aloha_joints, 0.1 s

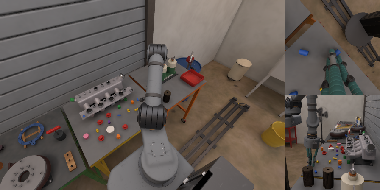R joints 29 14 57 124 -64 5 106, 379 -283 862, -9 -1 -100, -100 -4 9, 17. Torso joints 886. Base. Camera 2 122 1717, 52 -40 -76, -61 -79 0
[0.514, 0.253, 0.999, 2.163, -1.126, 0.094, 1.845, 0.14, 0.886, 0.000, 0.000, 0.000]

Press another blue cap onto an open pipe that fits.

[0.597, 0.126, 0.909, 2.228, -0.934, 0.075, 1.708, 0.00, 0.886, 0.000, 0.000, 0.000]
